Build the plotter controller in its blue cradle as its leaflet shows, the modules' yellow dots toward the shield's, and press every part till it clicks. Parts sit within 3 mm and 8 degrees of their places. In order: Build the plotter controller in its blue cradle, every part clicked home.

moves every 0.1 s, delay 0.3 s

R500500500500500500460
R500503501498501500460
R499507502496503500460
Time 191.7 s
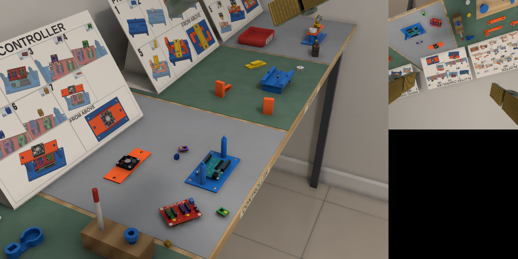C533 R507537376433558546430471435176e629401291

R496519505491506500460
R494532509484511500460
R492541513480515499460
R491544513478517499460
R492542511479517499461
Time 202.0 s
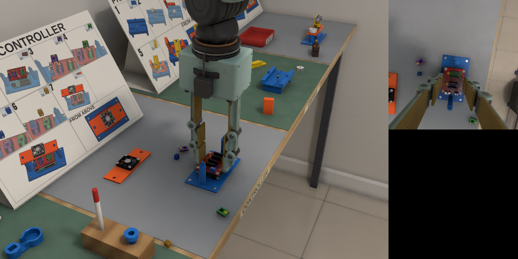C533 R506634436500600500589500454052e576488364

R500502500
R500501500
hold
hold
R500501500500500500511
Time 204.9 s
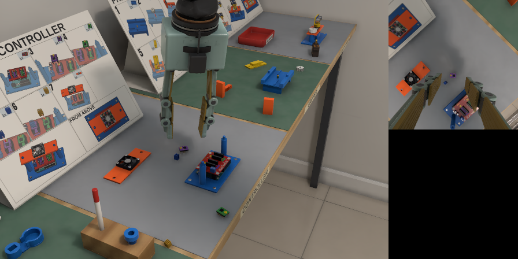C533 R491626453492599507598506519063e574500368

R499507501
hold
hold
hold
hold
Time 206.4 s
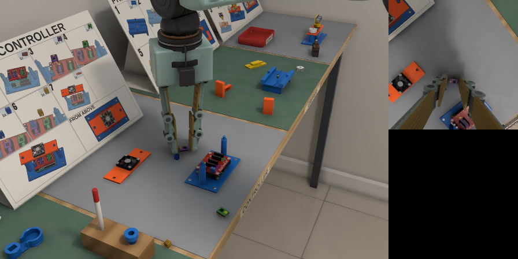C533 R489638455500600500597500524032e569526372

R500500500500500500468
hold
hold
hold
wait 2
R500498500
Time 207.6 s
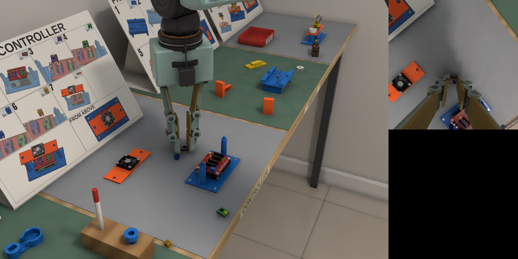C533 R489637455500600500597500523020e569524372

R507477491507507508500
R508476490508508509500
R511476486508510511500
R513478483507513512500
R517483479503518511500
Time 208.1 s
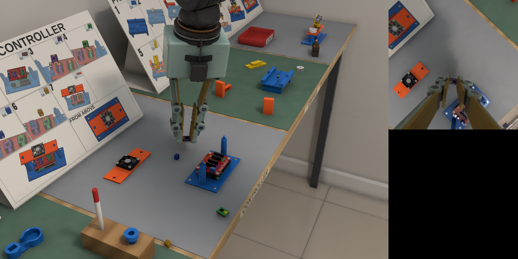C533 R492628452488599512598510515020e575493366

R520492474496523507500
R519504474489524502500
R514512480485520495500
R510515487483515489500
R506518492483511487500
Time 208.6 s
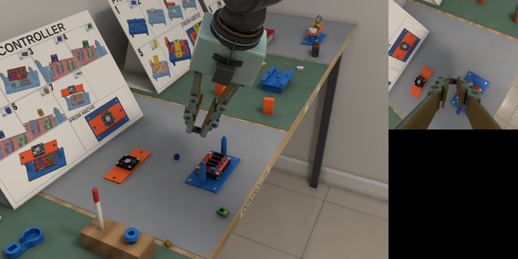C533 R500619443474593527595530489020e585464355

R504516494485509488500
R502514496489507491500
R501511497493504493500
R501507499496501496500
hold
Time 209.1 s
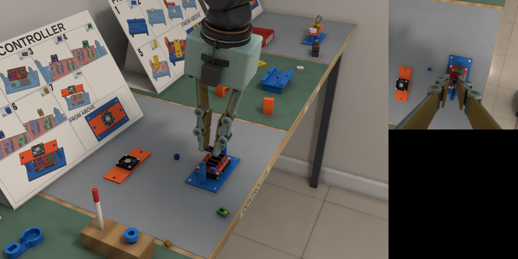C533 R505625435493600507590509458020e580476359

R500501500
hold
hold
hold
R500501500500501500500
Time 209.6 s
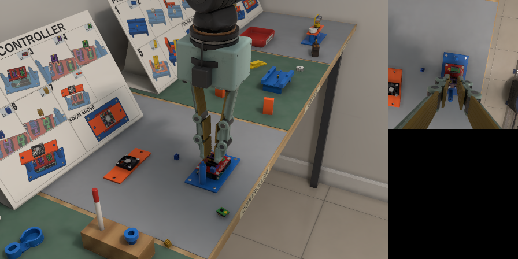C533 R506628435500600500589500454020e577484362

R500503500
R500505500
R500505500
R500506500
R500507500
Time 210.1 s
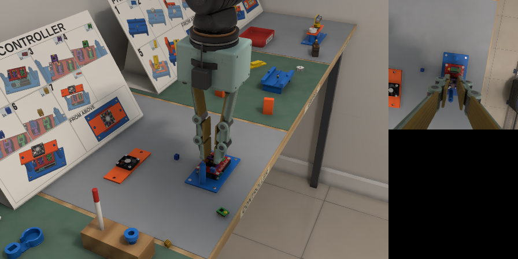C533 R506629434500600500588500453020e577484362

R500510500
R500513500
R500516500
R500517500
R500513500
R500512500501500500500
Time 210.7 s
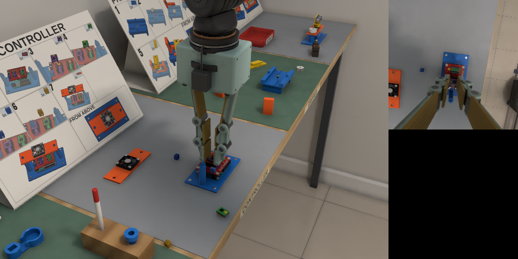C533 R506630434500600500588501453020e576485362

R500507500
R500502500
hold
R501501500
hold
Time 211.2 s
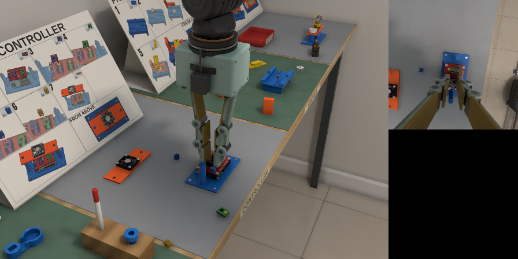C533 R505631434501600500588499453020e576486362

hold
R500501500500500500513
hold
hold
hold
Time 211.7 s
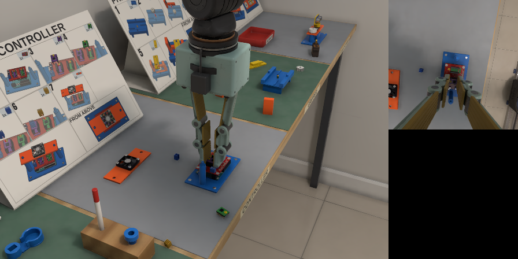C533 R505631434500600500588500453019e576486362

hold
hold
R500497500
R500492500
R501484496503501503500
R503476488507503507500
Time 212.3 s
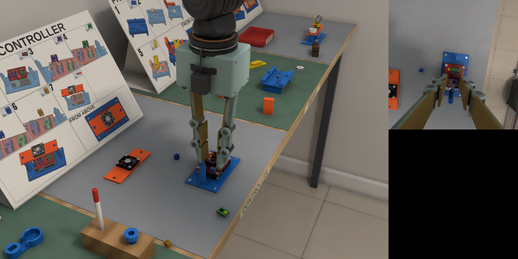C533 R505631434500600500588500453033e576486362

R505472480510504511500
R505475473511505513500
R506485466509507512500
R507494457505510510500
R506504454499511505500
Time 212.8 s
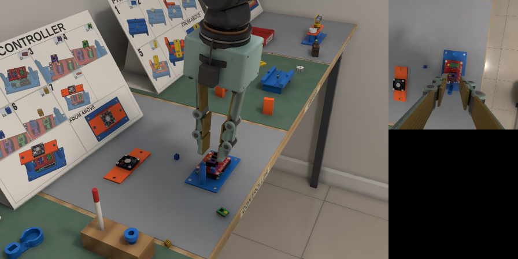C533 R506623430491599509586512451033e581469355

R504517459493509497500
R500525470488507490500
R499528478486505487500
R499523486487504487500
R499517492490502490500
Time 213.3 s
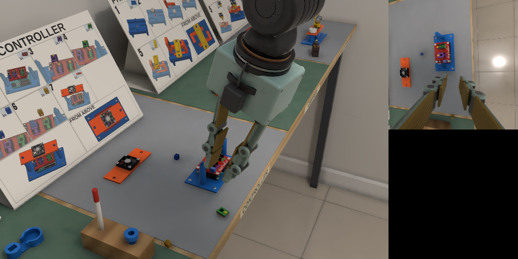C533 R510621409480596518575527439033e585452342

R499512496494501494500
R500506498497501497500
R500502499
hold
R500501500
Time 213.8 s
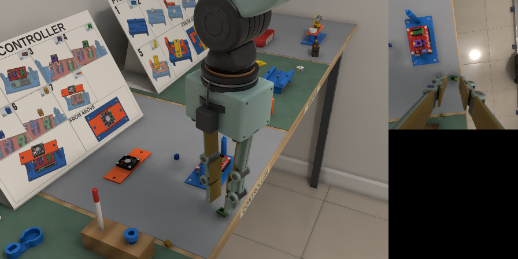C533 R510632402499600501573501432033e575466346

hold
hold
R500504500
R499508500
R499510500
R499509500
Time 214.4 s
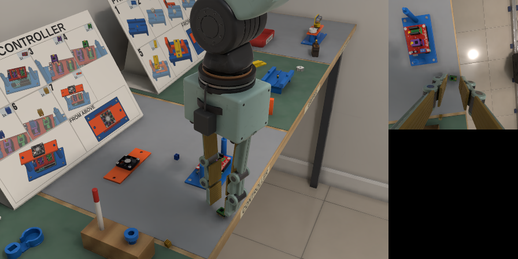C533 R509633402500600500572500431033e574467346

R500506500
R500504500
R500502500
hold
R500501500
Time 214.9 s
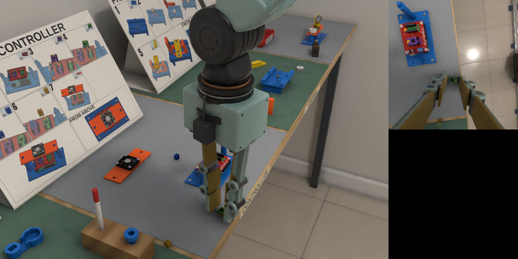C533 R509637401500600500572500431033e573469347

hold
hold
R500500500500500500467
hold
hold
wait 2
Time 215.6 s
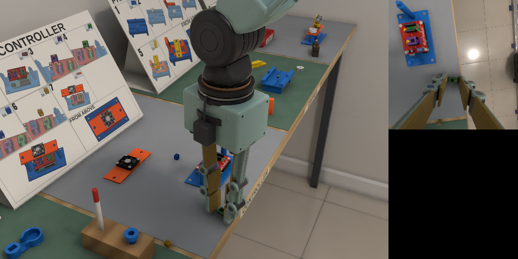C533 R509638401500600500572500431033e573470347

hold
R500499500500499500500
R500496501501496501500
R501491503502492503500
R502483506505483505500
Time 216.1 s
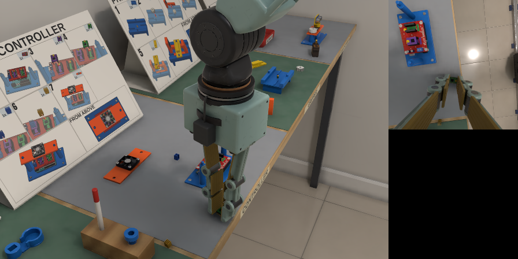C533 R509638401500600500572500431020e573470347

R502477509508474507500
R502475511511468506500
R502477513512465505500
R501480514512465503500
R501483514511465500500
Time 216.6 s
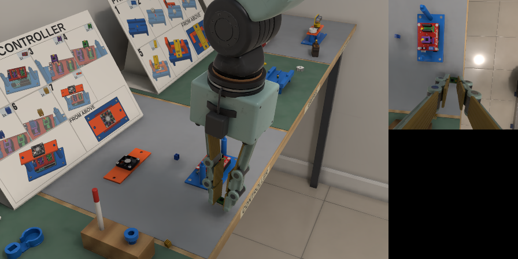C533 R510632404493600506587510451020e578462345

R501485514511465498500
R500488515511465497500
R501491515510465495500
R500494515510465494500
R500498515509465493500
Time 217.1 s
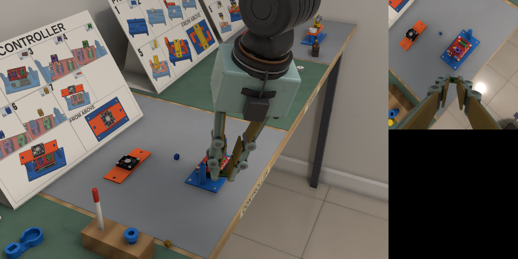C533 R510621411480596518597517516020e585452343

R500499515509465493500
R500500515509465492500
R500500515509465492500
R500499515507465491500
R500501515506464491500
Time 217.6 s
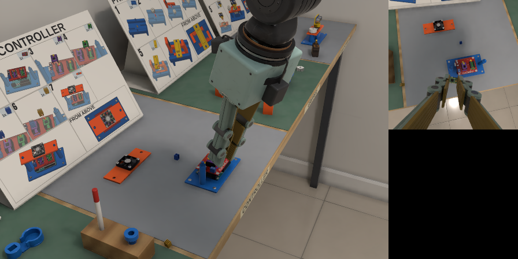C533 R510618419478596520568500574020e587452345

R499503516505464490500
R499505516504465490500
R499506516502465490500
R500507516501464490500
R499509517500463491500
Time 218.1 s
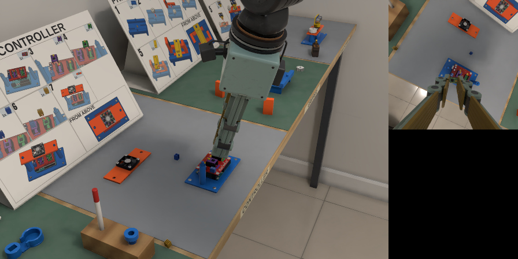C533 R510619427481597518507483598020e587457350

R498511516499464491500
R498513516497464491500
R499513515496465491500
R499513513496472493500
R499511510497480496500
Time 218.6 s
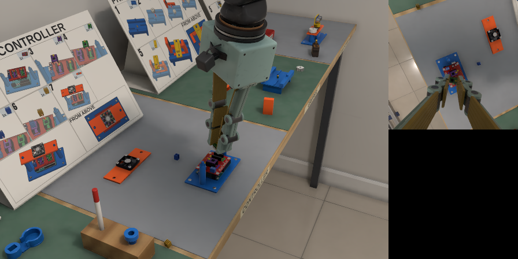C533 R510623435490599509442487580020e584470358

R500507505499489498500
R500503502500495499500
hold
hold
hold
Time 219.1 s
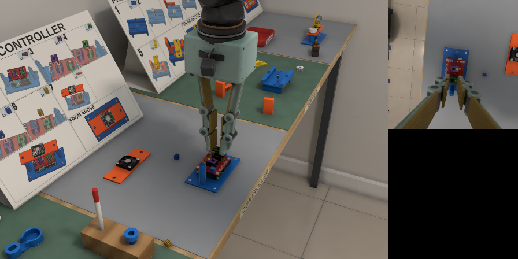C533 R509628441500600499412500547020e579486366

hold
R500502500
R500504500500501501500
R500505500
R500504500
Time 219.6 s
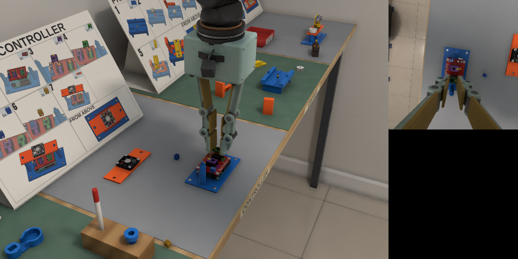C533 R509628441500600500411500546020e579486366

R500505500
R500507500
R500508500
R500509500
R500511500
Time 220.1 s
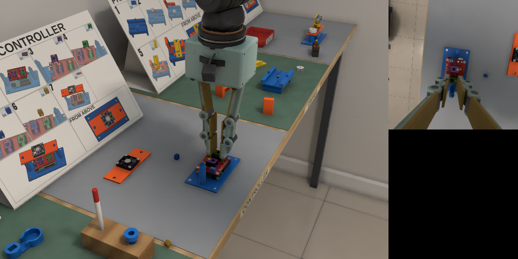C533 R509631441499600500412499547020e579487366

R500513500
hold
hold
R500507500
R500502500
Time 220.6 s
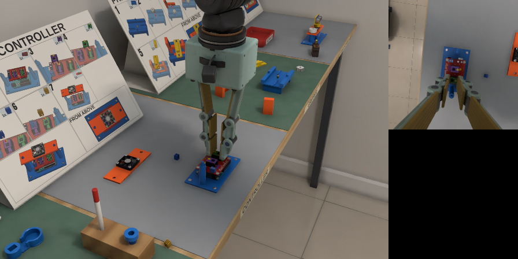C533 R509631441499600500412499547020e579488366

hold
R500501500
hold
hold
R500501500500500500510
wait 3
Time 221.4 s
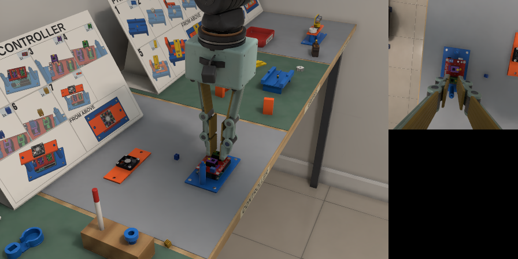C533 R509631441499600500412499547020e579487366

R500496500
R499490500500501500500
R496482501502508503500
R491474502505519507500
R488472502507528510500
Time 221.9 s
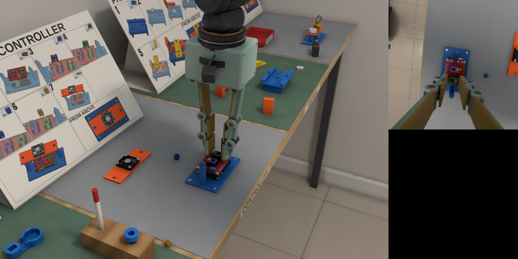C533 R509631441499600500412499547030e579487366

R485477503507533512500
R484488503506535513500
R483495504504536515500
R482499504503536516500
R482503505501535516500
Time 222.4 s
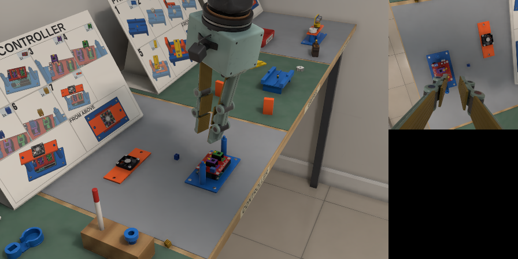C533 R503619442487598512441482578030e582474360

R482507505498534515500
R482513505495534514500
R482521506492534512500
R481527506489533511500
R484527506488527509500
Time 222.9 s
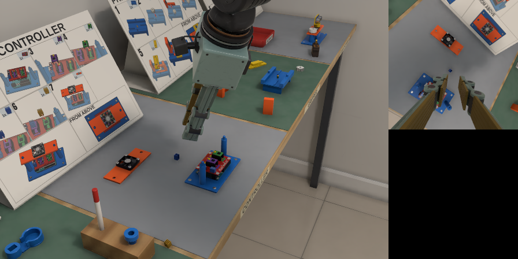C533 R494620445474593526507475597030e582469356

R490521505489518506500
R495512503492509504500
R498507502495503503500
hold
hold
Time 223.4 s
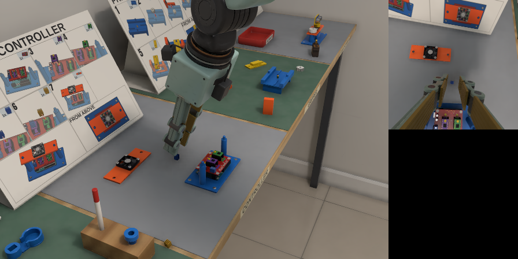C533 R486632447473594521553497585030e577482361

R500501499
hold
hold
R500504500501500500493
R500508499
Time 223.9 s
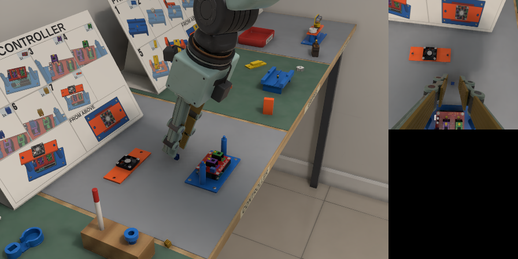C533 R486633447471594518554500584030e577485363

R500510499
R500508500
R500506500
R500505500
hold
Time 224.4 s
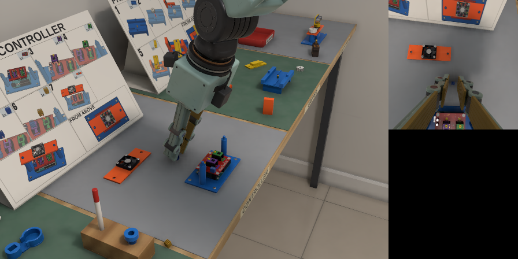C533 R486636447471594519554500584023e577486363

hold
R499500500
hold
hold
hold
R500500500500501500477
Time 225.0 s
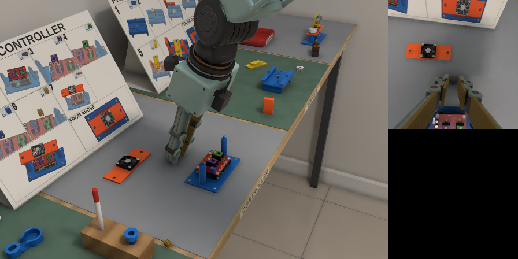C533 R486638447471594519554500584023e576487364

hold
R500500500500500500500
hold
hold
hold
R500499500
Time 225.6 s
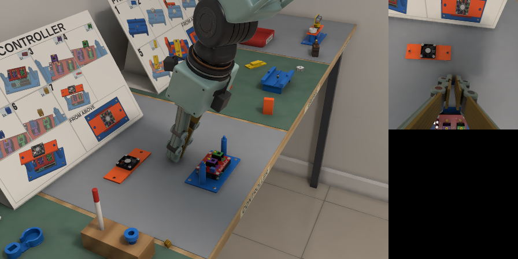C533 R486638447471594519555500584008e576487363

R501495499
R503488498502500500500
R509474494504499499500
R515465488506499498500
R524465481505498497500
R531476477502497496500
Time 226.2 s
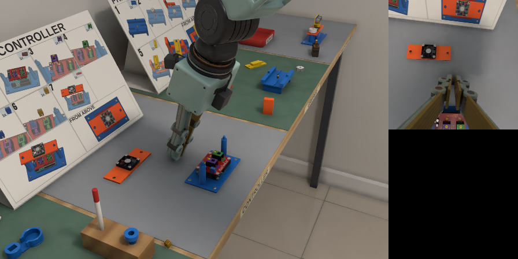C533 R486636447471593520554499584008e577485363

R534494477497495497500
R533507480492495499500
R523514487491496501500
R513513492493497501500
R506507497496498500500
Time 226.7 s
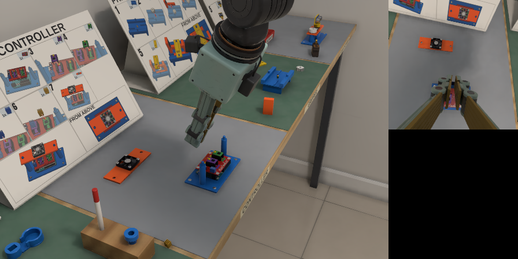C533 R499622437471592526550492586008e584464354

R502504499
hold
hold
hold
R500502500
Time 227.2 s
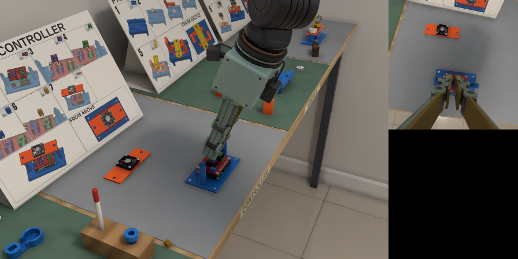C533 R506627434469594516546500589008e588464358

R500504501
R500506501
R500506500
R500506500
R500508500
R500510500
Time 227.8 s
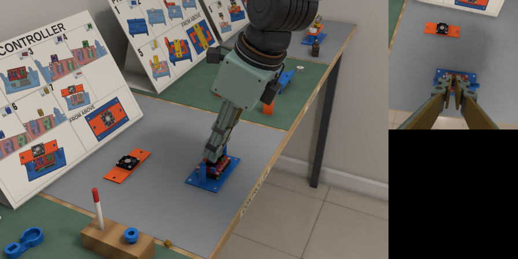C533 R506628434470594516546500589008e588465359

R500511500
hold
hold
R500506500
R500503500
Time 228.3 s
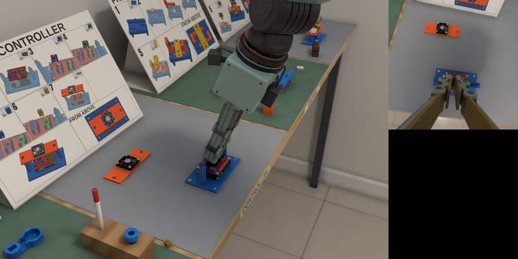C533 R506629434469594516546500589008e588465359

R500502500
hold
hold
R500500500
hold
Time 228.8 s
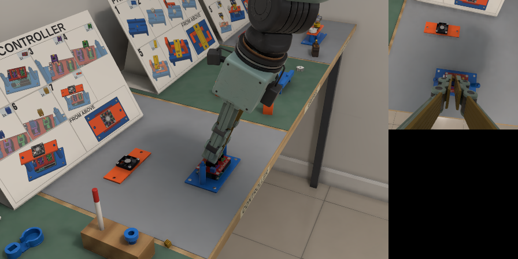C533 R506629434469594516546500589008e588465359

hold
hold
R500500500500500500510
R500500500500500500508
hold
